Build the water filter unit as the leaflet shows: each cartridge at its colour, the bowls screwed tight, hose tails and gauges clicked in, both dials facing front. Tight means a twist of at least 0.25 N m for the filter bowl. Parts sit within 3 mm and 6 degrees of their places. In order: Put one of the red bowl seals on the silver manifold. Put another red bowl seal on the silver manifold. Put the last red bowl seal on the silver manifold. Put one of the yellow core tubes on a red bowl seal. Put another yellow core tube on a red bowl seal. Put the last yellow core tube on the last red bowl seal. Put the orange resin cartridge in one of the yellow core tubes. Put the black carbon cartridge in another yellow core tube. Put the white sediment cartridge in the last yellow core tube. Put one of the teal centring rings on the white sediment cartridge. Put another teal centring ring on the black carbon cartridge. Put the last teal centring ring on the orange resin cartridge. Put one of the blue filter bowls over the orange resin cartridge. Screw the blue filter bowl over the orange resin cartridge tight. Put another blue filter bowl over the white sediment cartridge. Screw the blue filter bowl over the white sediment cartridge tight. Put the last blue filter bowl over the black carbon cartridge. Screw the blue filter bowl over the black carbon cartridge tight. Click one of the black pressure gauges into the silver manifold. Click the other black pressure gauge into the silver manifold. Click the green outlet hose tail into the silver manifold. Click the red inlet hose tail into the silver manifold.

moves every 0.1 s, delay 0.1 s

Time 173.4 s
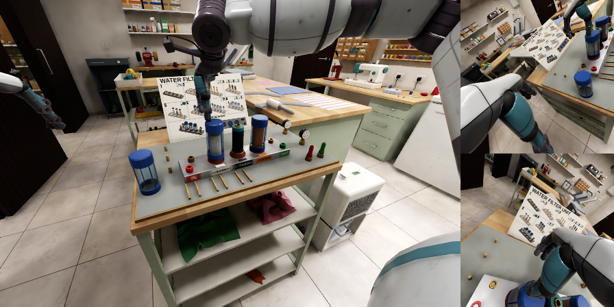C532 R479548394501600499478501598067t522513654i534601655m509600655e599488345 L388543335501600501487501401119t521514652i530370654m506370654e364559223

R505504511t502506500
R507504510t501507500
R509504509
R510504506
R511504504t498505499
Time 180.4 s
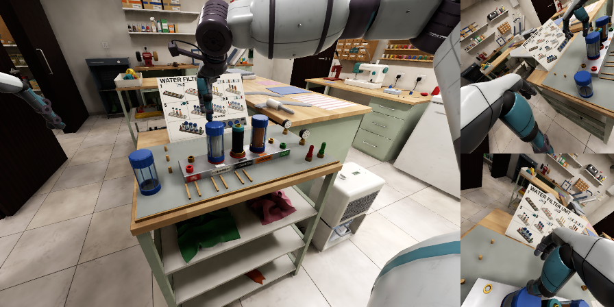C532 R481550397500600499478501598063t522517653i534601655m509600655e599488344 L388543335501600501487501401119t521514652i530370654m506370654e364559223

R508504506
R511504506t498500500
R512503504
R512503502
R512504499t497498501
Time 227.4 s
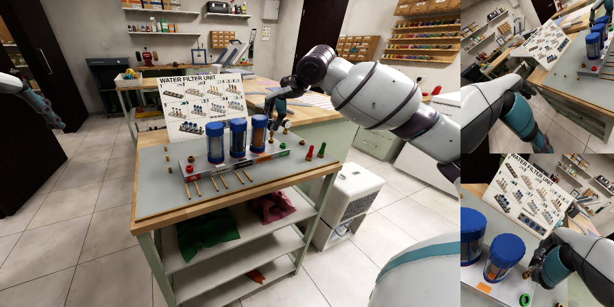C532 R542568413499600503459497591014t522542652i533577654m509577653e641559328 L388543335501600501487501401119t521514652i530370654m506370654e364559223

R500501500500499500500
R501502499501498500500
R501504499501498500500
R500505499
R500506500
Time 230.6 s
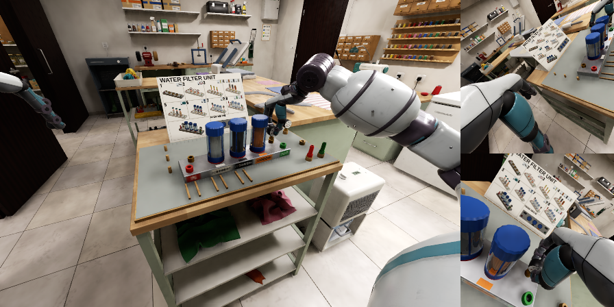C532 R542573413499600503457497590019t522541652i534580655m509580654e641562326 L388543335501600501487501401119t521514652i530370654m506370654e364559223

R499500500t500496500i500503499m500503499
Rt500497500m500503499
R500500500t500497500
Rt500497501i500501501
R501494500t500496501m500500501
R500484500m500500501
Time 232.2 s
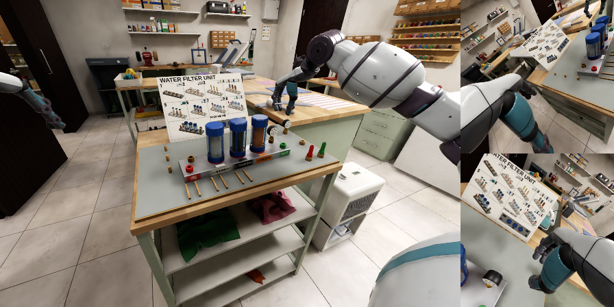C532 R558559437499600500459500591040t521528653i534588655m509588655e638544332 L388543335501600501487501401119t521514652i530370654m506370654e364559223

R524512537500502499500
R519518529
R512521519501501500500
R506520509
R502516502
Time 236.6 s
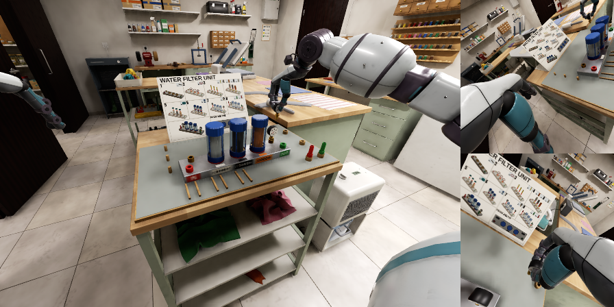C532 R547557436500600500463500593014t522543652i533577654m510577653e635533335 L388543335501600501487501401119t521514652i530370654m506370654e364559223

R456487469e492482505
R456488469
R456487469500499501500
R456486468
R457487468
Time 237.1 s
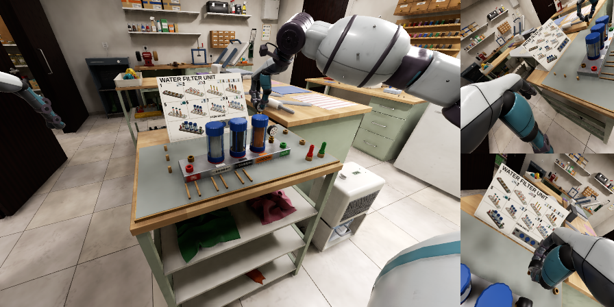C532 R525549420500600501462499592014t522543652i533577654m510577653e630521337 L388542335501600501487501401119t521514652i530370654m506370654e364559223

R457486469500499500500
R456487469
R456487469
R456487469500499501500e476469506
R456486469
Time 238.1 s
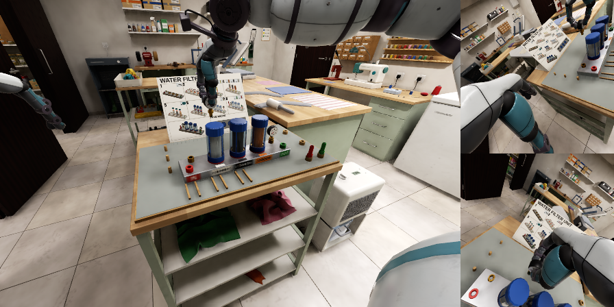C532 R477536386499600502460498591014t522543652i533577654m510577653e603485341 L388543335501600501487501401119t521514652i530370654m506370654e364559223

R467500477
R475510483
R486521490
R495531495
R499542499
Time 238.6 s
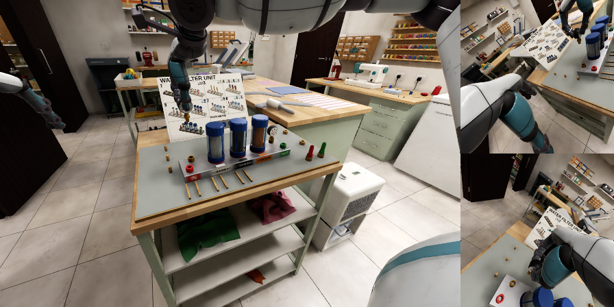C532 R466542378499600502459498591014t522543652i533577654m510577653e593480342 L388543335501600501487501401119t521514652i530370654m506370654e364559223

R500549500
R500547500e499517511
R500540500
R500530500
R501521500
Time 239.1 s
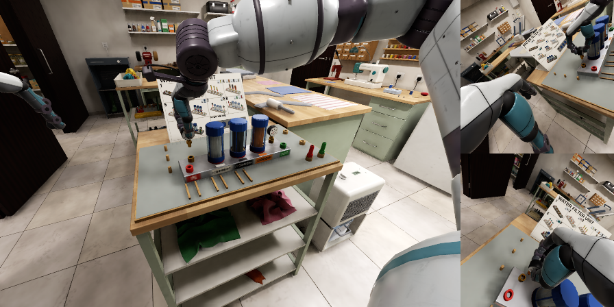C532 R466564378499600501459498591014t522543652i533577654m510577653e591487347 L388543335501600501487501401119t521514652i530370654m506370654e364559223

R501512500
R500506499500500501500
hold
R500500500
hold
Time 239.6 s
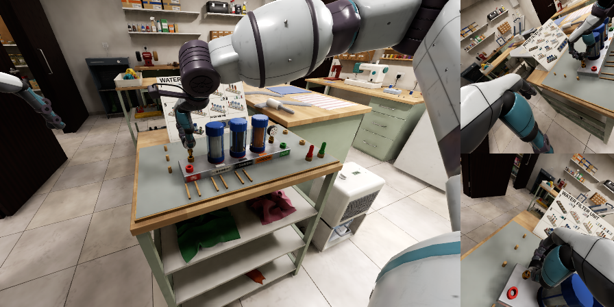C532 R466567378498600501459498591014t522543652i533577654m510577653e591488348 L388543335501600501487501401119t521514652i530370654m506370654e364559223

hold
R500501500
R499502500500499500500
R499503500499499499500
R499503500499499499500
R499503500499499500500
R499504501
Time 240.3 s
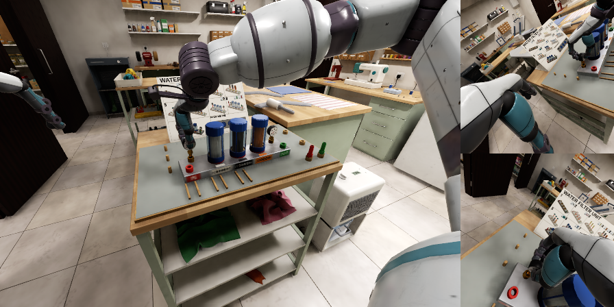C532 R465569378499600501457499590014t522543652i533577654m510577653e591489348 L388543335501600501487501401119t521514652i530370654m506370654e364559223

R500505501
R500505500
R500505500
R500505500
R500506500
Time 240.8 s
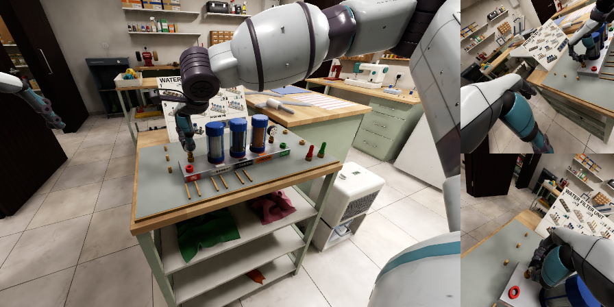C532 R465571378499600500457499590014t522543652i533577654m510577653e590490349 L388543335501600501487501401119t521514652i530370654m506370654e364559223

R500506500
R500505500
R500506500
R499508500
R499500501
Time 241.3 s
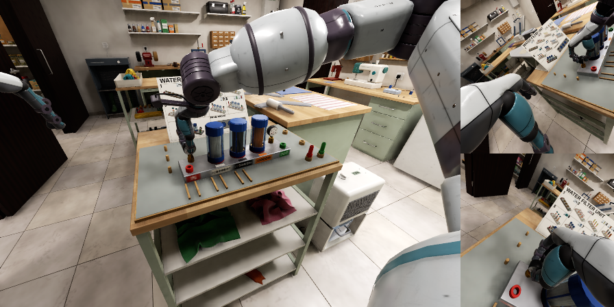C532 R465573378498600500457499590014t522543652i533577653m509577653e590490349 L388542335501600501487501401119t521514652i530370654m506370654e364559224

hold
hold
hold
hold
hold
R499500500
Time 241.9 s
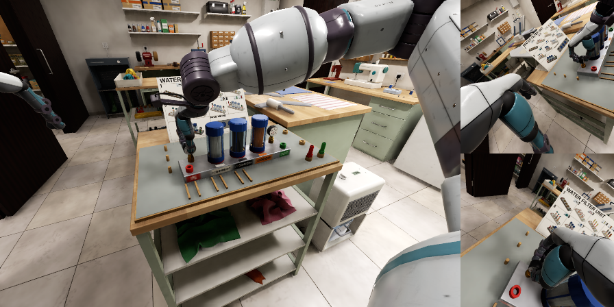C532 R465572378499600500457500590015t522542652i533577654m509577654e590490349 L388543335501600501487501401119t521513652i530370654m506370654e364559223

R499499500
hold
hold
Ri499490497
hold
hold
hold
R499498500
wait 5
Rt501511497i500495499m499495498
Rt501500500i500499500m500499500
Rt500499500i500501500m500501500
hold
Rt500500499i500501500m500501500
Ri500501500m500501500
Rt500498500i500503500m500503500
hold
Rt500498500i500501500
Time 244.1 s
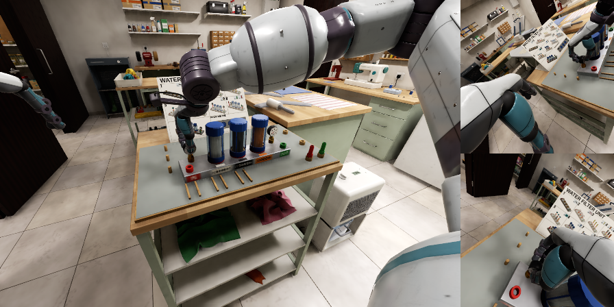C532 R465572378499600500457499590021t522538652i534580654m509580654e590490349 L388543335501600501487501401119t521514652i530370654m506370654e364559223

Rt500497500m500501500
R500494500t500497501i500501500m500501500
R500483500t500497501m500502500
R501468500t500497501i500502501
R503457500m500501501
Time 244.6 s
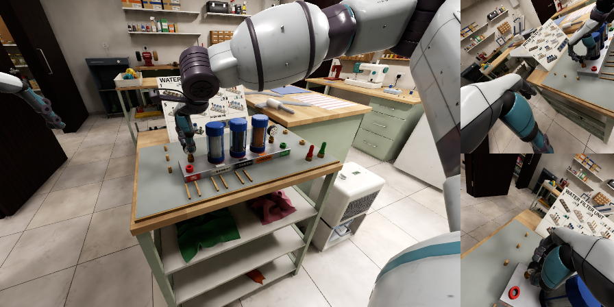C532 R465568378499600500457499590027t521534653i534582654m509583654e591487347 L388543335501600501487501401119t521514652i530370654m506370654e364559223

R509454501
R520458503500499499500
R533467506t500498500i500502500m500502500
R545475508500499500500e544524490
R552484508500498500500t500498500e550536491
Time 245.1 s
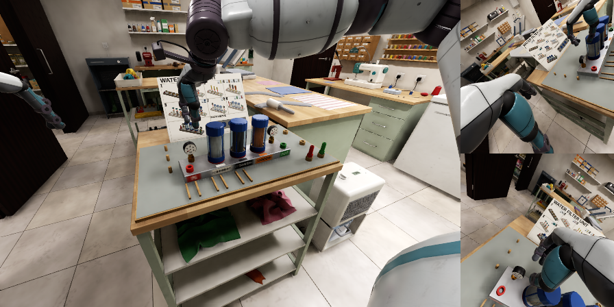C532 R475547380499600501456499590032t521532653i534584655m510584655e606489341 L388543335501600501487501401119t521514652i530370654m506370654e364559223

R555490508e550542490
R556495509499498499500e546547490
R556499509
R556502509500499499500
R556502509500499499500
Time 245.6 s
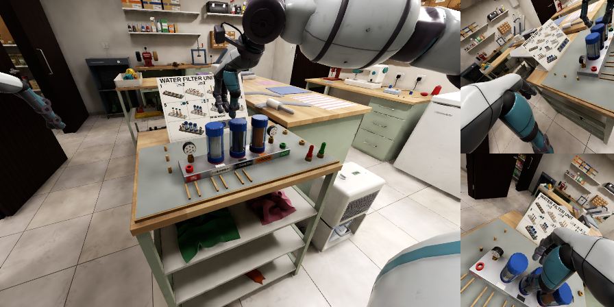C532 R506543384498600500453499588034t521531653i534585655m510585655e630516336 L388543335501600501487501401119t521514652i530370654m506370654e364559223

R556502509500498499500
R556502509
R556502509499499498500
R556501509499499498500
R556501509500498498500
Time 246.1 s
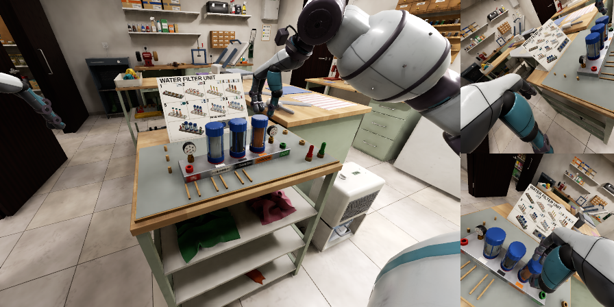C532 R532544388498600500451499587034t521531653i534585655m510585655e639552331 L388543335501600501487501401119t521514652i530370654m506370654e364559223

R557502508500498498500e502548489
R557502509e502539488
R557502509499499498500
R556502509
R556506509500498499500e504524486
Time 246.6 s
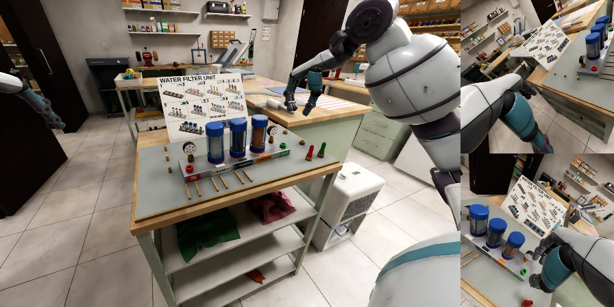C532 R561545393499600500448499586034t521531653i534585655m510585655e639574325 L388543335501600501487501401119t521514652i530370654m506370654e364559223

R554511509e509518481
R551518508500499498500e514514476
R542525506e511518476
R530533504e505524479
R517538503500499499500
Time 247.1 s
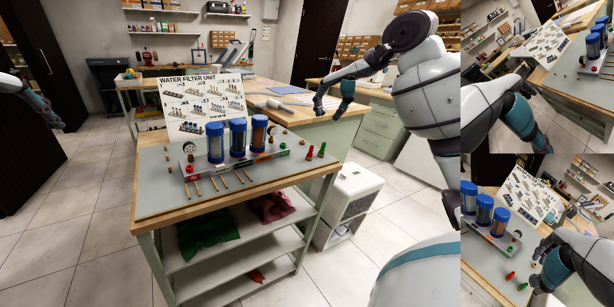C532 R587556397499600500447500585034t521531653i534585655m510585655e643585314 L388542335501600501487501401119t521514652i530370654m506370654e364559223

R507540502
R501535501
R500526500
R500516500
R500509500
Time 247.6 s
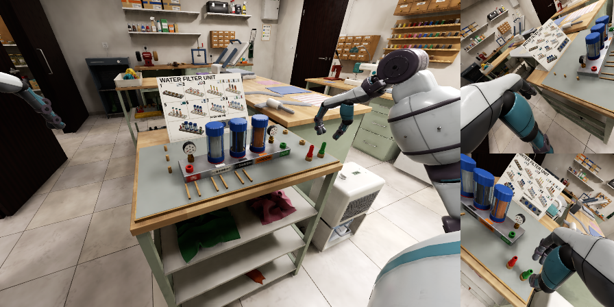C532 R589571397500600500446500584034t521531653i534585655m510585655e643596307 L388543335501600501487501401119t521514652i530370654m506370654e364559223

R499504500
hold
R500501500
hold
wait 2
R501507500500501501500t500504500i500495500m500496500
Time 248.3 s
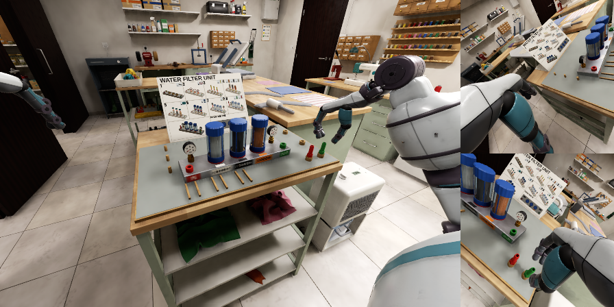C532 R589573397500600500446500584034t521531653i534585655m510585655e643597306 L388543335501600501487501401119t521514652i530370654m506370654e364559223

R502514500t500505500i500494500m500494500
R501519500499501501500t500505500i500494500
R500519500t500504500i500494500m500494500
R500517499t500503500i500495500m500494500
R500513499t500504500
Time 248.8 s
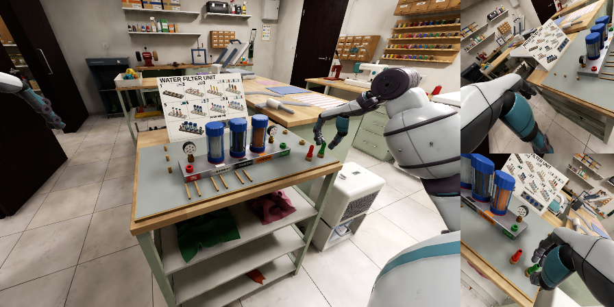C532 R590582397499600499447500585017t522538653i534575655m510576655e642602302 L388543335501600501487501401119t521513652i530370654m506370654e364559223

R500507500t500504500
Rt500501500i500499500
R500501500t500503499i500497499m499498499
Rt500501500m500498500
Rt500504500i500494500m500495500
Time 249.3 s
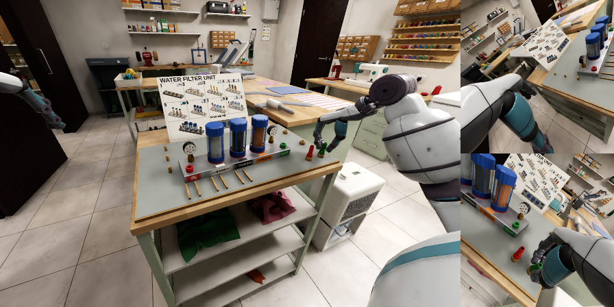C532 R590583397499600499447500585010t522541653i534572654m509573654e642603301 L388543335501600501487501401119t521514652i530370654m506370654e364559223

Ri500496500
Rt499504500i500495500m500495500
Rt500504499i499498499m500498499
Rt501512496i499494498m499494497
Rt502521492i498491496m499490494
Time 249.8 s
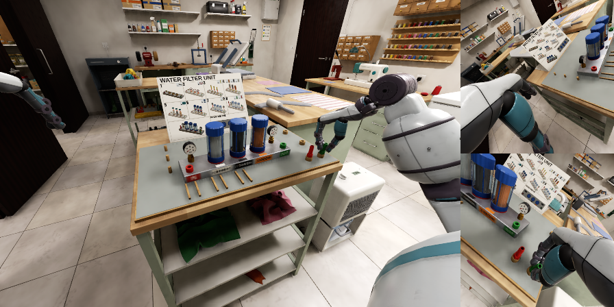C532 R590583397499600499447500585004t522545653i534568655m509570655e642603301 L388543335501600501487501401119t521514652i530370654m506370654e364559223

Rt502522492i498490496m499489494
Ri497489495m499488494
Ri497489496
hold
hold
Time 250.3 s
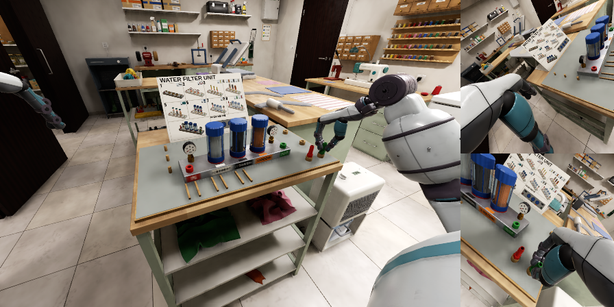C532 R589583397499600499447500585002t522546652i533568655m509570655e642603301 L388543335501600501487501401119t521514652i530370654m506370654e364559223

R500490499
R499482500
R496479500500503500500
R491483501500507500500t501517494i498490496m499490495
R485486502500512499500t501512496i499492497m499492496
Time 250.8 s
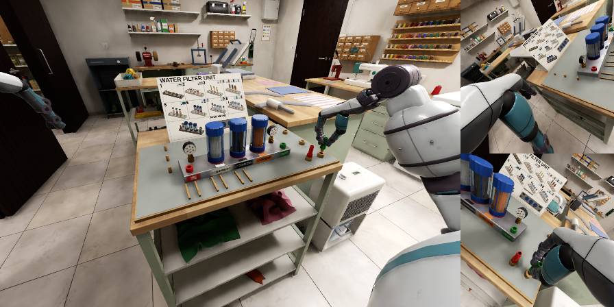C532 R588576397499600499451500587002t522546652i533568655m509569654e642599305 L388543335501600501487501401119t521514652i530370654m506370654e364559223

R480488503500516499500
R477490503500518499500t501515495i498491497m500491496
R476491504500519500500t501517494i497490496m500490495
R475491504500519500500t501519493i497489496m499489495
R475492504500519499500
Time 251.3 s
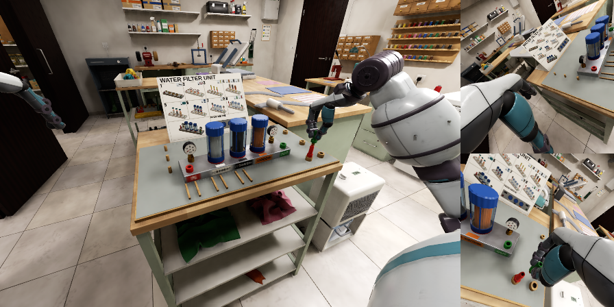C532 R575570399500600499484501599001t522546652i534568654m508569654e643590312 L388543335501600501487501401119t521514652i530370654m506370654e364559223

R475492503500519499500
R475492504500519500500t502520493m500490495
R475492504499519500500
R475492503499519500500
R475493503500519500500
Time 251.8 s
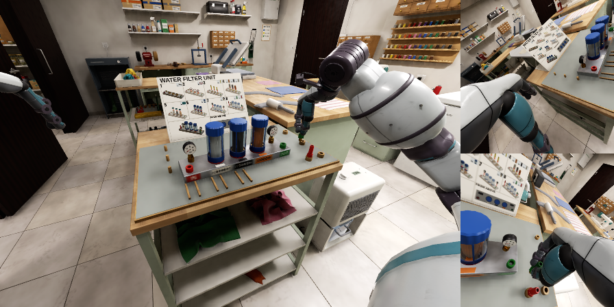C532 R563567401500600498515502599001t522547652i534568655m508569654e642572323 L388543335501600501487501401119t521514652i530370654m506370654e364559223

R476493503500519499500
R478495503500517499500
R481497503500515500500
R485501503500512501500
R489504502500509500500
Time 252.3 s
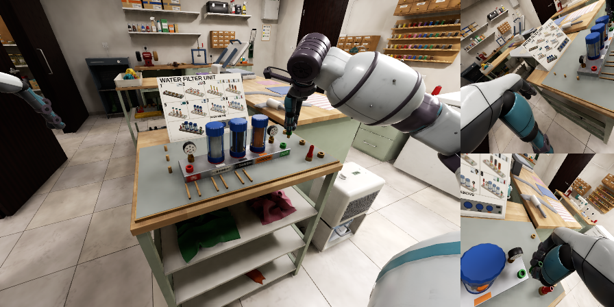C532 R553565402500600498543502590001t522547652i534568655m508569654e639549331 L388543335501600501487501401119t521514652i530370654m506370654e364559223

R494509501500505500500
R497512500t502517494i498491496m500491495
R499511500t501513496i498493497m500493497
R500506500
hold
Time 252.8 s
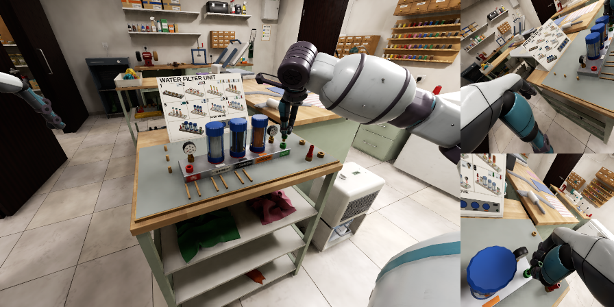C532 R551570402499600498547502588002t522546652i534568655m509569655e638547332 L388543335501600501487501401119t521514652i530370654m506370654e364559223

R500501500
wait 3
R500501500
R500503499
R500505499
R500506499
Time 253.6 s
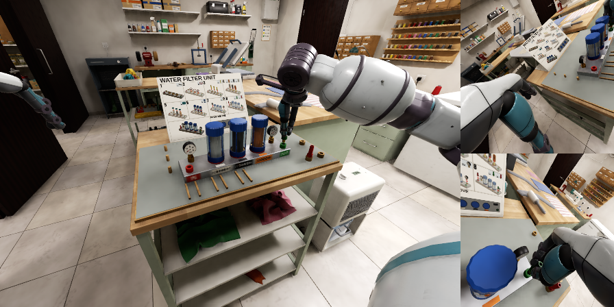C532 R551571402499600498546502589002t522546652i534568655m509569655e639548331 L388543335501600501487501401119t521514652i530370654m506370654e364559223

R500506500
R500505500
R500505500
R500505500
R500506500
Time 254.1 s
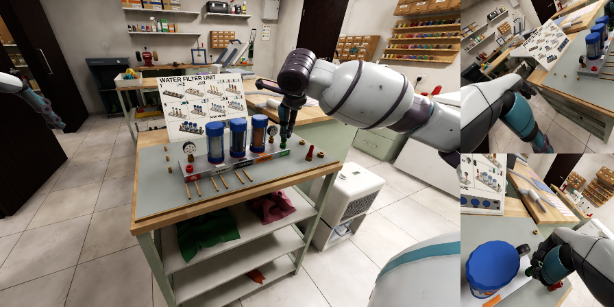C532 R551573402499600498547502588002t522546652i534568655m509569655e639549331 L388543335501600501487501401119t521514652i530370654m506370654e364559223

R500505500
R500505500
R500505500
R500507500t501514495i498492497m500492496
R500508500t501517494i498491496m499491495
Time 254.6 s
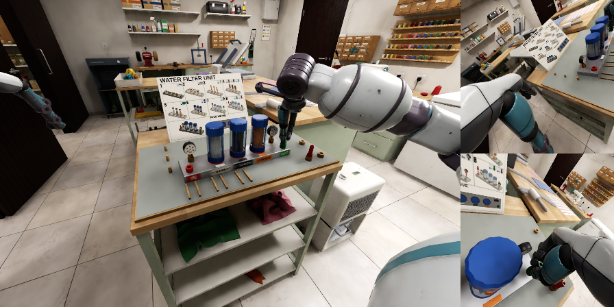C532 R551575402499600498547502589002t522546652i534568654m509569655e639550331 L388543335501600501487501401119t521514652i530370654m506370654e364559223

R500500500t502520493i498489496m499489495
hold
Ri497489496
Rt502520492
hold
hold
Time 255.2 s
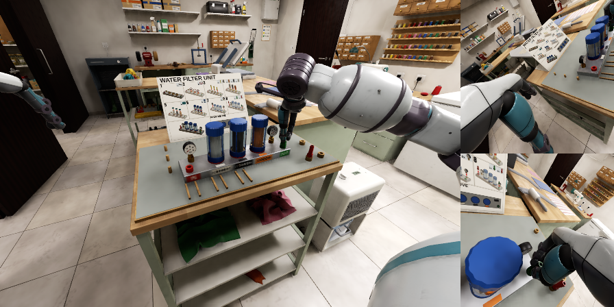C532 R551575402499600498546502589002t522546653i534568654m509569654e639550331 L388543335501600501487501401119t521514652i530370654m506370654e364559223

R500500500t501515495i498492497m500492496
R500499500t501513496m500493496
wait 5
Rt500507498i499496499m500496498
Rt500501500i500499500m500499500
Rt500499500i500501500m500501500
hold
Rt500499499i500501499m500501499
Rt500499500i500501500m500501500
Rt500495500i500505500m500505500
Ri500507500m500507500
Ri499507500m500507500
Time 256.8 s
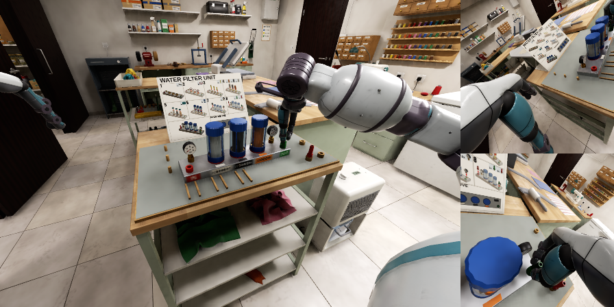C532 R551575402499600498546502589011t522542653i534573655m509573655e639550331 L388543335501600501487501401119t521514652i530370654m506370654e364559223

Rt500499501i499503500m500502500
R501494500t500499501
R501484500
R501476499500499500500
R502475498500497500500
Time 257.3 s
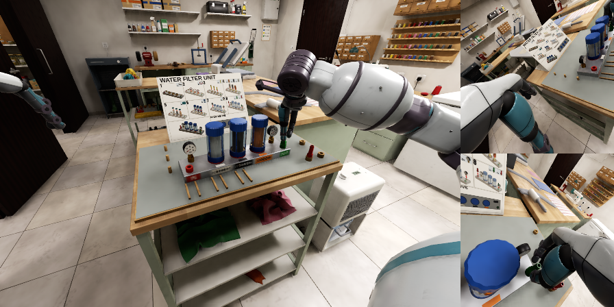C532 R551571402499600498546502589018t522539654i533577655m509577654e639548331 L388543335501600501487501401119t521514652i530370654m506370654e364559223

R506478497500494500500
R511483496500490500500
R514489494500486500500t500497500i500503500m501503500
R517494493500483500500t500494500i500506500m501507500
R518497492500482500500t500492500i500508500m500508500
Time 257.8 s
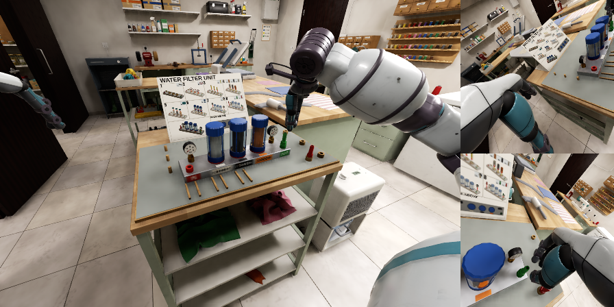C532 R557561400500600498527502596023t522536654i533580655m509580654e640560328 L388543335501600501487501401119t521514652i530370654m506370654e364559223

R518500492500481500500
R518501492501481500500
R519503492501481500500
R519504492500481500500e505529481
R518506492500481500500e508521479
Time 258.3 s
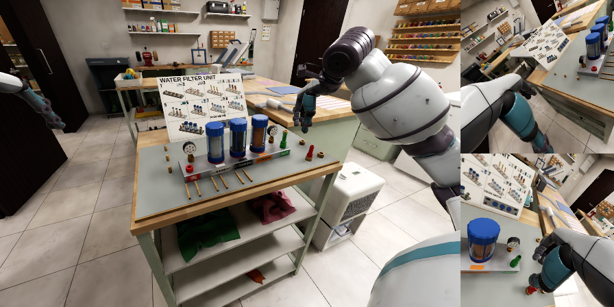C532 R565562396500600499497501600034t522531654i533585655m509585655e641580320 L388543335501600501487501401119t521514652i530370654m506370654e364559223

R518507492500482500500e507519480
R517509492500483501500e503522482
R514511493500486501500
R511513495500488500500
R508515497500492500500
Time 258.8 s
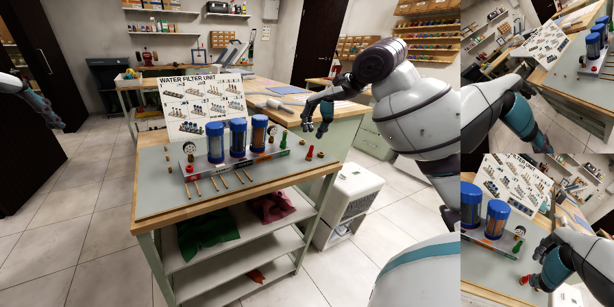C532 R574566392500600500468500595034t522531654i533586655m509585655e643591311 L388543335501600501487501401119t521514652i530370654m506370654e364559223

R505516498500496500500
R502515499
R500509500
R499504500
R500501500
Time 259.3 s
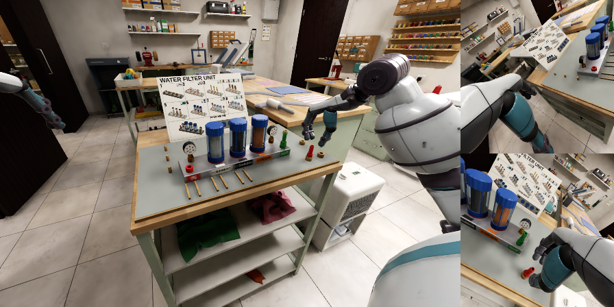C532 R576573391500600500462500593034t522531654i533586655m509585655e642596307 L388543335501600501487501401119t521514652i530370654m506370654e364559223

R500501500
hold
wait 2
R500506500500499500500t500506500i500497500m500496500
R500513499t500508500i500495500m500495500
R500518499m500495500
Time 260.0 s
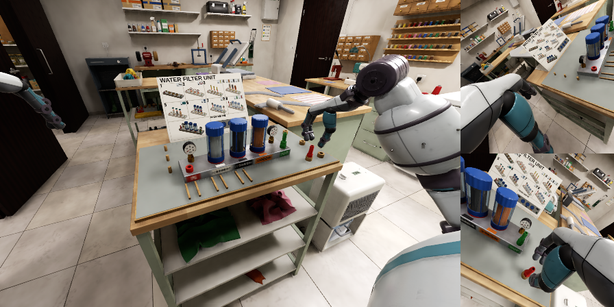C532 R576575391500600500462500592027t522535654i533583655m509582655e642597306 L388543335501600501487501401119t521514652i530370654m506370654e364559223

R500518500500500501500t500505500i500495500m500495500
R500516500t500504500i500495500m500495500
R500513500i500495500m500495500
R500507500i500499500m500499500
R500503500t500507498i500497499m500497499
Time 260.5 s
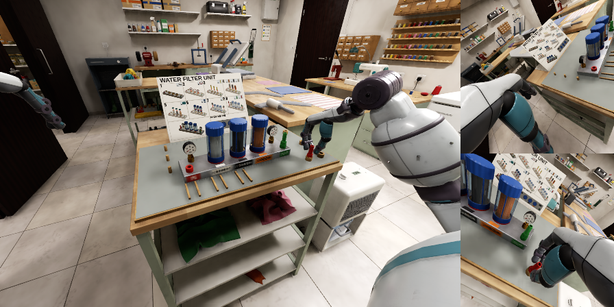C532 R575583391499600500462500592014t522541654i533576655m509576655e642602302 L388543335501600501487501401119t521514652i530370654m506370654e364559223

Rt500501500i500499500m500499500
Rt500506498i500497499m500497499
Rt499499500i500500501m500499500
Rt500502500i500497500m500496500
Rt500497501i500496501
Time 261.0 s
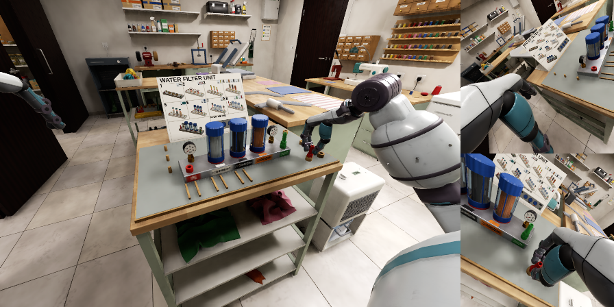C532 R575583391499600500462500592009t522545653i533574655m509573654e642602302 L388543335501600501487501401119t521514652i530370654m506370654e364559223

Ri500495500m500499500
Ri500494500m500501500
Rt500503499i500498499m500499499
Rt501512497i499495498m500495498
Rt501515496i499495498m500493498
